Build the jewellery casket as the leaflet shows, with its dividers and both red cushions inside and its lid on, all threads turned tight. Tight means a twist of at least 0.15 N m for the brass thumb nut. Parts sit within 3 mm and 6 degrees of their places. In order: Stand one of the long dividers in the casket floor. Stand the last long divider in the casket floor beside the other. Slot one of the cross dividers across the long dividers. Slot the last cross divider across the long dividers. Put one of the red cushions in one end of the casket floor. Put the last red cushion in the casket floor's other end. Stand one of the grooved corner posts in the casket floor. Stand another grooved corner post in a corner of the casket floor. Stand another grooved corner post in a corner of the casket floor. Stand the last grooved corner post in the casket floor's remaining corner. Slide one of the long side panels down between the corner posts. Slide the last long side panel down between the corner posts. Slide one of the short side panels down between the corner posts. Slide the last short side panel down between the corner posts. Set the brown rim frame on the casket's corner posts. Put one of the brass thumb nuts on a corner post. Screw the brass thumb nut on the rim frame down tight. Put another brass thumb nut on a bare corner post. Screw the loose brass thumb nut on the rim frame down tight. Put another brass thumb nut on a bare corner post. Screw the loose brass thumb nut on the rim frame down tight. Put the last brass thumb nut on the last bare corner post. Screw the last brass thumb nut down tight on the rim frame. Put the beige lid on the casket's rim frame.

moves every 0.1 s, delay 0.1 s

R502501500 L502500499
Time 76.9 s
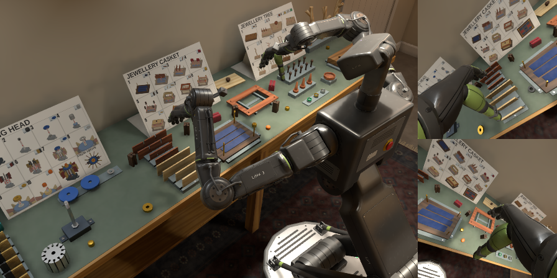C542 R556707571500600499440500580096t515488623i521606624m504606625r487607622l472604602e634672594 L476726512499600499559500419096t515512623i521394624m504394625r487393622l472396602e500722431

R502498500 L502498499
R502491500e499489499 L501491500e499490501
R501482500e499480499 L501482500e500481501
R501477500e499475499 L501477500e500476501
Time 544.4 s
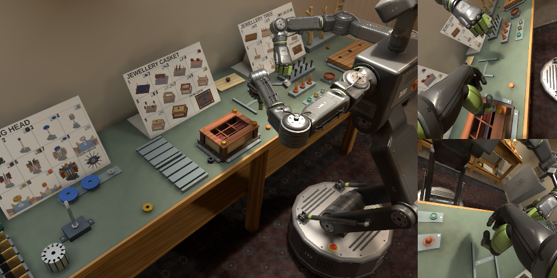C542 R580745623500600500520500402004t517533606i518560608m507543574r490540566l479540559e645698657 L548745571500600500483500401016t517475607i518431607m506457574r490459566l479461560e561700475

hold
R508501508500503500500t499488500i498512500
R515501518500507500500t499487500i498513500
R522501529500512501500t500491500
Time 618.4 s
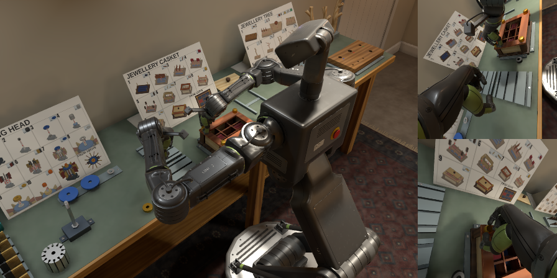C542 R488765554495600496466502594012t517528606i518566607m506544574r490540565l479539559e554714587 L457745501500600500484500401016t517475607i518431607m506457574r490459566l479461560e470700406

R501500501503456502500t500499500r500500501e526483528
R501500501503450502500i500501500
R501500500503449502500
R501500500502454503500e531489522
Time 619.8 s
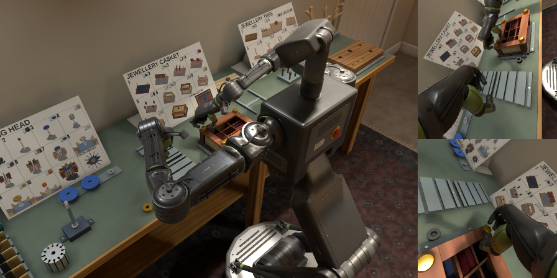C542 R488765554494600496401495515012t517528606i518566607m506543574r490540566l478539560e573706603 L457745501500600500484500401016t517475607i518431607m506457574r490459566l479461560e471700406

Rt500501500
Rt500498500i500500501
Rt501504498i501494498m500500498r500501499l500500499
Rt501512495i502488494m500500497r500500497l501500497
Rt502516493i503485491m500500497
Rm500500497r500500497
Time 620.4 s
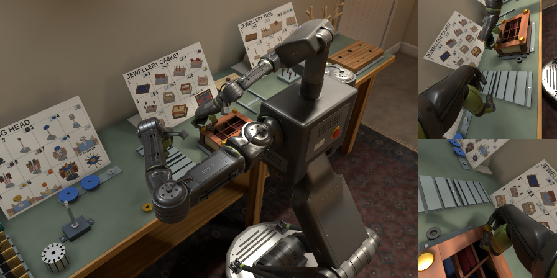C542 R489766554494600496401495515008t518530606i518562607m506543572r490540564l479539558e574706603 L457745501500600500484500401016t517475607i518431607m506457574r490459566l479461560e470700406

Rt502517492i503484491m500500497r500500497l501500498
R501501500500500500500m500500497r500500497l500500498
Rm500500497r500500497l500500498
R501501498500502500500m500500497r500500497l500500498
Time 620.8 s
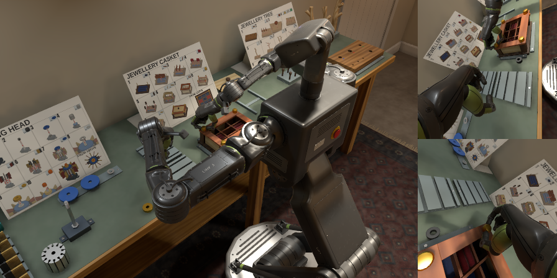C542 R489766555494600496401495516007t519530606i522562608m507543568r490540561l479539555e574706603 L457745501500600500484500401016t517475607i518431607m506457574r490459566l479461560e470700406

R501501498500505500500
R501501498499508500500m500500497r500501498l500501498
R501501498499509500500
R501501498499510500500e492498496
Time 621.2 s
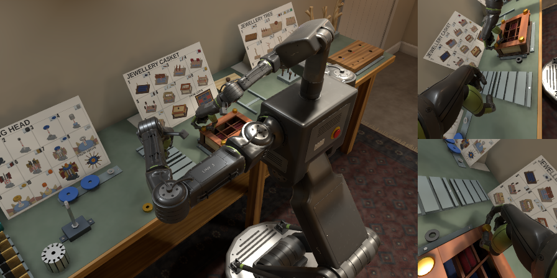C542 R489766555494600496403496525007t518531607i523562608m507543565r491540558l479540553e572708602 L457745501500600500484500401016t517475607i518431607m506457574r490459566l479461560e471700406

R501501499499511500500m500501498r499501499l500501499
R501501499500511500500
R501501499500511500500
R501501499499511499500t505516491m500501500r500501499l500501499
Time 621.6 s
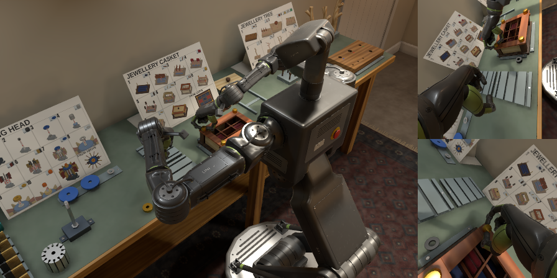C542 R489766554494600496409496542007t515531606i523562608m507544563r490541557l478541552e569708600 L457745501500600500484500401016t517475607i518431607m506457574r490459566l479461560e470700406

R501501500499510499500
R501501500499509500500
R501501500500507500500
hold
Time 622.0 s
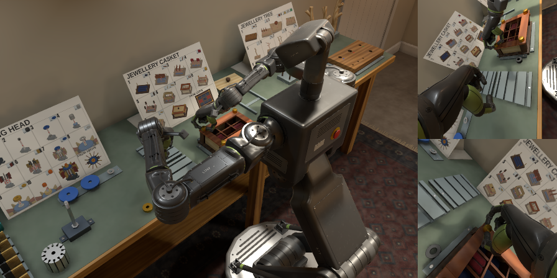C542 R489766554494600496415497552006t515532606i524562608m507545563r490542556l478542551e567709598 L457745501500600500484500401016t517475607i518431607m506457574r490459566l479461560e470700406

Rt507516492i498484491r500501499
hold
hold
Rt507516491i503484491
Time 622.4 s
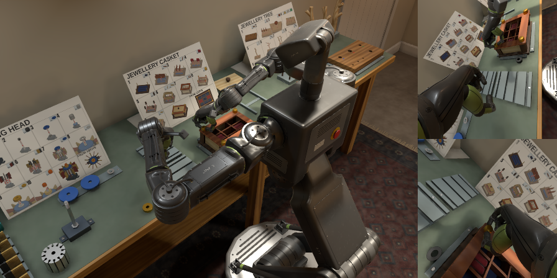C542 R489766554494600496415497553007t516532607i518563608m507545563r490543556l478542551e566709598 L457745501500600500484500401016t517475607i518431607m506457574r490459566l479461560e470700406

R502502502500502500500
R502502501500504500500
R502502501499506500500
R502502501499508500500
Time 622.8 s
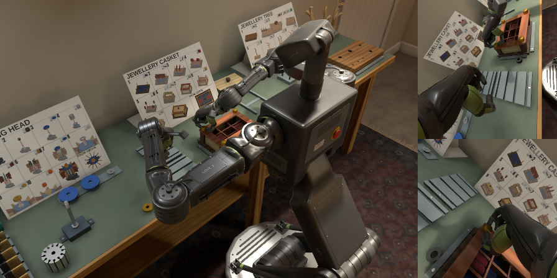C542 R489766554494600496418497558007t516531606i518562608m507545563r490543556l478542551e566710598 L457745501500600500484500401016t517475607i518431607m506457574r490459566l479461560e470700406

R502502501500508499500
hold
hold
Rt505513494i501488494
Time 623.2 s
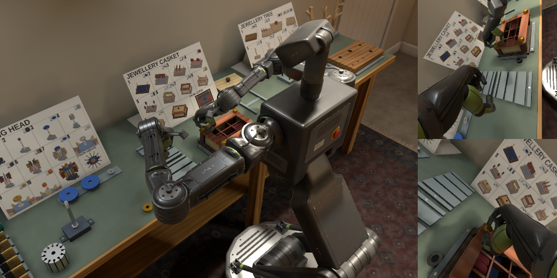C542 R489766554494600497421498562007t516531606i518563608m507545563r490543556l478542551e565710597 L457745501500600500484500401016t517475607i518431607m506457574r490459566l479461560e470700406

Rt502504498i500495498
Rt500499500i500501500
Rt500496501i501503500
R501501500t499494501i500505500
Rt500493502i499506500m500499505r500498504l501498503
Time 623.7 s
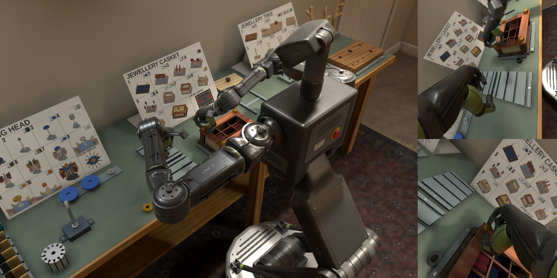C542 R489766554495600497422498562013t516528607i518566608m507545563r490543556l478542551e565710597 L457745501500600500484500401016t517475607i518431607m506457574r490459566l479461560e470700406

Rt501497499i499503499m500499506r500499503l500499503
Rt501500499m500500506r500498507l501498505
Rm500500506r500499504l500499503
Rm500499505
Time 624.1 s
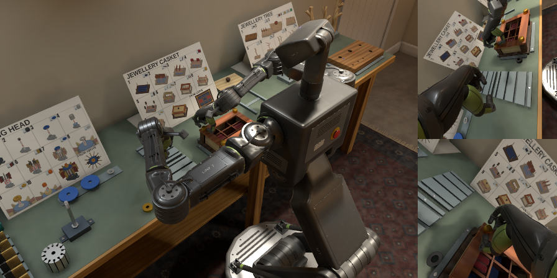C542 R489766554495600497422498562016t517525606i517569607m507544571r490540562l478540556e564710596 L457745501500600500484500401016t517475607i518431607m506457574r490459566l479461560e470700406

Rr500500502l500500502
Rm500500502
Rr500500502
Rr500500502l500500502
Rr500500502
hold
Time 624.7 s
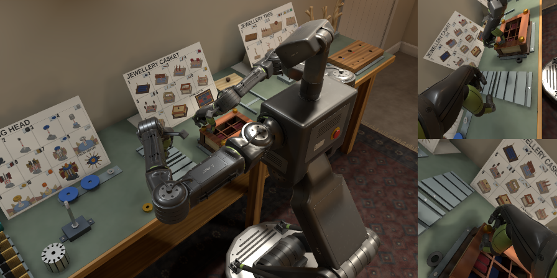C542 R489766554495600497422498562016t517525606i517569607m507544574r490540566l479539560e564710596 L457745501500600500484500401016t517475607i518431607m506457574r490459566l479461560e470700406

Rl501499501
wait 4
L503500501
hold
hold
hold
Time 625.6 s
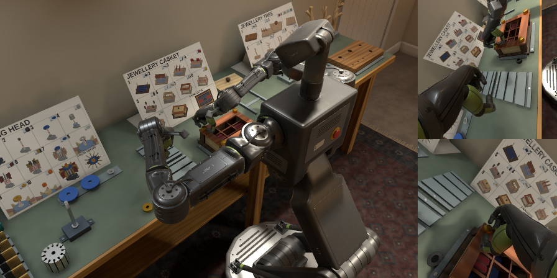C542 R489766554495600497422498562016t517525606i517569607m507544574r490540566l479539560e564710596 L457745502500600500484500401016t517475607i518431607m506457574r490459566l479461560e470700406

R502490500t499493500i499507500
R502478500e499483502
R505468504e503478505
R510466511e511476510
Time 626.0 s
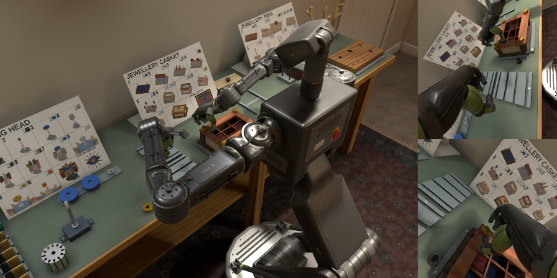C542 R489760554494600497422498562025t516519606i517575607m507544574r490540566l479539560e565705598 L457745502500600500484500401016t517475607i518431607m506457574r490459566l479461560e470700406

R521478525
R530492537500499499500
R535499543
R535501543500499500500
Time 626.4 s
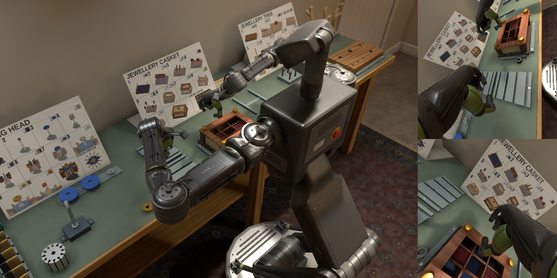C542 R499752567495600497421498562026t516519606i516575607m507544574r490540566l479539560e581701607 L457745502500600500484500401016t517475607i518431607m506457574r490459566l479461560e470700406

R535502543e552495515
R535502543501499499500e552492511
R535501542
R535501542
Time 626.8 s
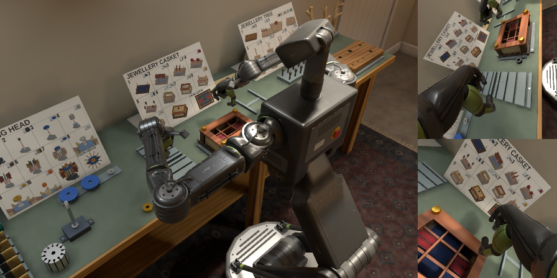C542 R513752585496600497421498561026t516519606i516575607m507544574r490540566l479539560e604700612 L457745502500600501484500401016t517475607i518431607m506457574r490459566l479461560e470700406

R535501543500499500500
R535501543
R535501543e546494493
R535501543501500499500
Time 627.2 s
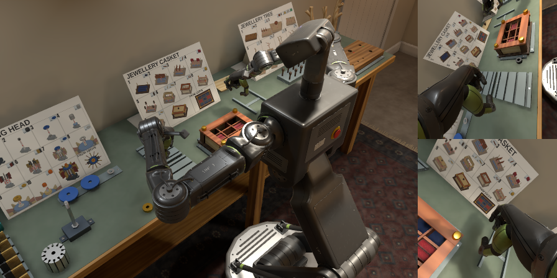C542 R528752604496600497420499560026t516519606i516575607m507544574r490540566l479539560e627700611 L457745502500600500484500401016t517475607i518431607m506457574r490459566l479461560e470700406

R535501543501499499500
R535501543
R531501545
R524501547501500500500
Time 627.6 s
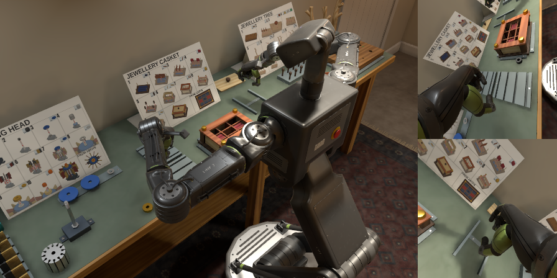C542 R544752626497600497419499559026t516519606i516575607m507544574r490540566l479539560e641699606 L457745502500600500484500401016t517475607i518431607m506457574r490459566l479461560e470700406

R508501550501499499500
R491501550e479497509
R477501547e465497513
R469501543e457499513
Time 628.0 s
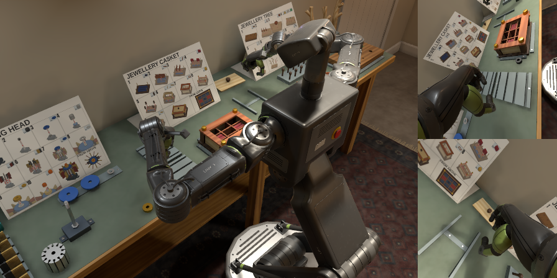C542 R541753647498600497419500558026t516519606i516575607m507544574r490540566l479539560e634699609 L457745502500600500484500401016t517475607i518431607m506457574r490459566l479461560e470700406

R465501541502499499500e451502511
R465502540e448502508
R468512537
R472524532
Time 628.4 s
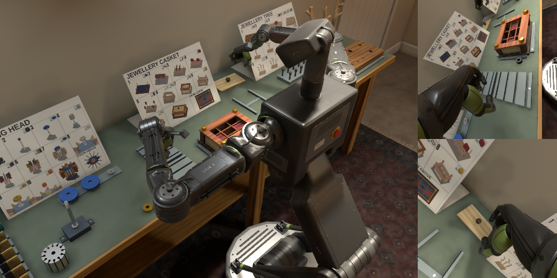C542 R528754663499600498418500557026t516519606i516575607m507544574r490540566l479539560e612701612 L457745502500600500484500401016t517475607i518431607m506457574r490459566l479461560e470700406

R483535519501499499500
R492539508
R498533502
R500522499
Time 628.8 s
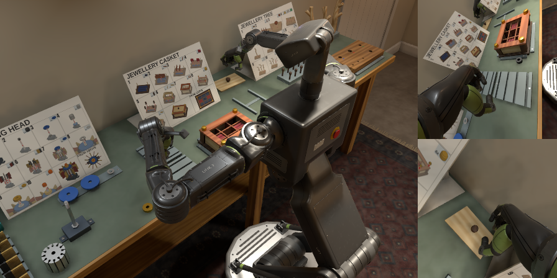C542 R521768670500600498417501556026t516519606i516575607m507544574r490540566l479539560e600709611 L457745502500600500484500401016t517475607i518431607m506457574r490459566l479461560e471700406

R501511499
R501504499501500500500
R501502499
hold
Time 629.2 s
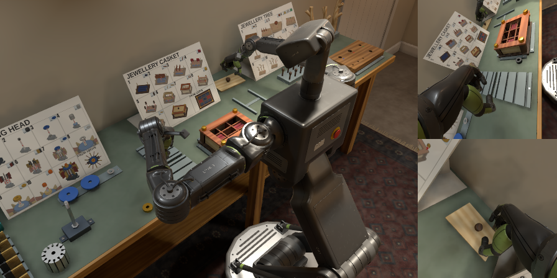C542 R521772670500600499417500556026t516519606i516575607m507544574r490540566l479539560e600711611 L457745502500600500484500401016t517475607i518431607m506457574r490459566l479461560e471700406

hold
hold
hold
R500500499
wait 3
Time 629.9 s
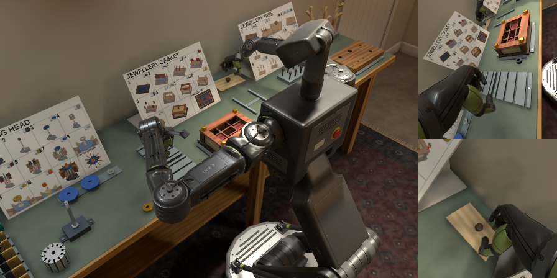C542 R521772670500600499417500556026t516519606i516575607m507544574r490540566l479539560e600711611 L457745502500600500484500401016t517475607i518431607m506457574r490459566l479461560e471700406

R497505499500499500500
R493510499
R492515499501498500500
R494516499
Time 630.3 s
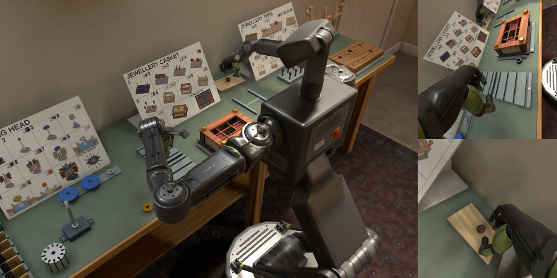C542 R518775669500600500416500555026t516519606i516576607m507544574r490540566l479539560e596713610 L457745502500600500484500401016t517475607i518431607m506457574r490459566l479461560e471700406

R497517499
R499515500
R500512499
R501508500
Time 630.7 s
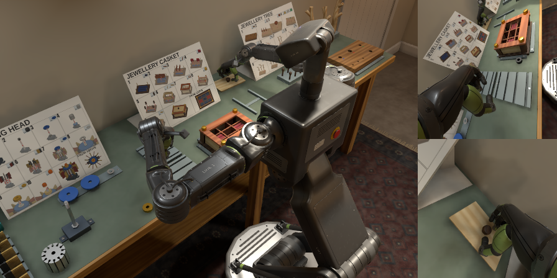C542 R517782669500600500416500554026t516519606i516575607m507544574r490540566l479539560e593716608 L457745502500600500484500401016t517475607i518431607m506457574r490459566l479461560e471700406

R501504500
hold
hold
hold
Rt501512500i501488500
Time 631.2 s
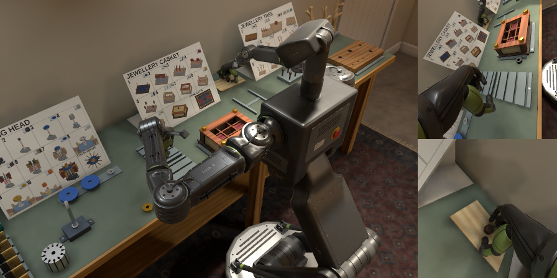C542 R517782669500600500416500554026t516519606i516575607m507544574r490540566l479539560e593717608 L457745502500600500484500401016t517475607i518431607m506457574r490459566l479461560e471700406

hold
Ri501488500
Rt501502500i501495500
Rt499492499i500499499
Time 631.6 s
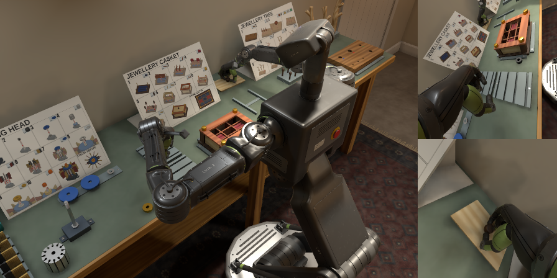C542 R517782669500600500416500554011t517528607i518564608m507544574r490540566l479539560e593717608 L457745502500600500484500401016t517475607i518431607m506457574r490459566l479461560e471700406

Rt500496499i501496498m500500498r500500498l500501498
Rt500501498i501493496m500500497r500500497l500500497
Rt501508497i502490496m500500497l501500497
Rt501508497m500500497r500500497l501500497
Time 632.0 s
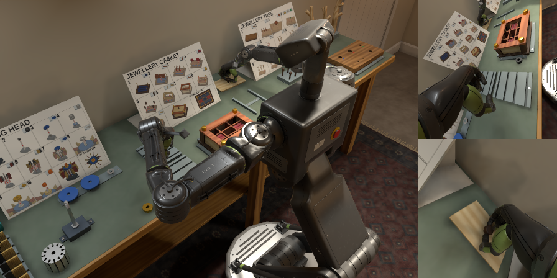C542 R517783669500600500416500554010t517527605i519560606m507544571r490540563l479539557e593717608 L457745502500600500484500401016t517475607i518431607m506457574r490459566l479461560e471700406

Rt500507498i501492498m500500497r500500497
R501495500t500507498i501491497m500500497l500500498
R501485500m500500497r500500497l500500498e505488503 L501501500
R501472500t500505497m500500497l500500498e507481506
